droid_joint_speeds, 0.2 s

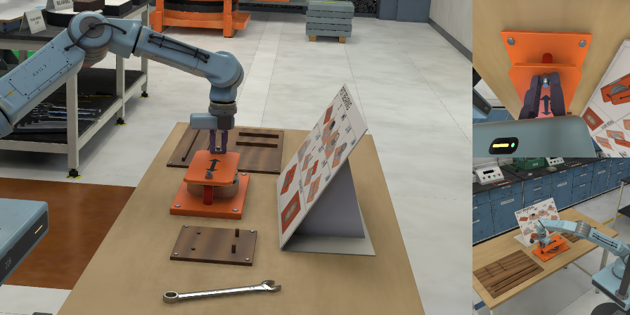R joints -59 56 -49 70 16 84 62, 572 369 82, 1 -1 -100, 96 26 0, 16. Torso joints 459. Base. Camera 771 -1450 641, -8 95 -30, 99 10 4

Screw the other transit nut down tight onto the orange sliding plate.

[-0.16, 0.17, -0.46, 0.03, 0.30, 0.22, 1.11, 1.00, 0.001, 0.000, 0.000, 0.00]
